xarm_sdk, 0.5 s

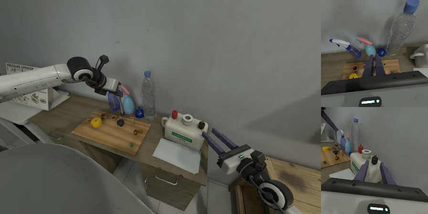R 539 62 159, 55 82 -18, 83 -56 0, 43. L 442 534 239, 58 24 -78, 33 -94 -4, 9. Base. Head 36 40. Camera 139 49 594, 62 44 -64, 58 -81 0
right.set_servo_cartesian([539.2, 62.1, 158.9, 179.4, -79.9, 56.8])
right.set_gripper_position(287)
left.set_servo_cartesian([441.6, 533.8, 239.4, -177.3, -38.9, 17.8])
left.set_gripper_position(57)
base.move(0.0, 0.0, 0.0)
head.move(35.5, 40.0)

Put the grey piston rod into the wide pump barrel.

right.set_servo_cartesian([539.2, 62.1, 158.7, 179.5, -79.9, 56.7])
left.set_servo_cartesian([473.1, 419.9, 281.5, -177.5, -34.6, 8.1])
left.set_gripper_position(0)
head.move(35.4, 40.1)
